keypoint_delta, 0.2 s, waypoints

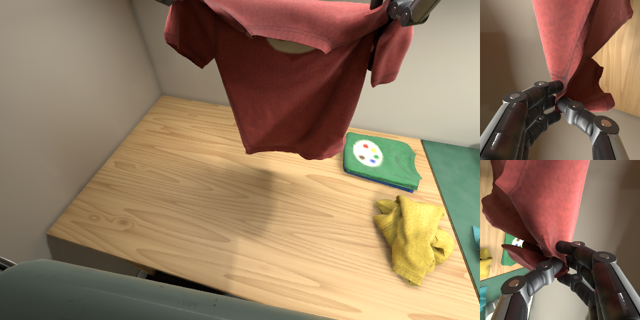R 218 91 351, 17 71 68, -9 -67 73, 0, tips 0 -6 143, 23 4 145, 0 13 148, -23 1 144. L -90 89 423, 15 71 69, -40 68 -61, 0, tips 0 6 143, 23 -5 145, 0 -11 147, -23 -4 145. Base. Head 10 52. Camera 600, 0 79 62, 100 0 0

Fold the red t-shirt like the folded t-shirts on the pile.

R501500501499496504500502497t500507496i500500500m500489496r500500500 L500499501500500500500500500t500495498i500500500m500507497r500500500 B500500500
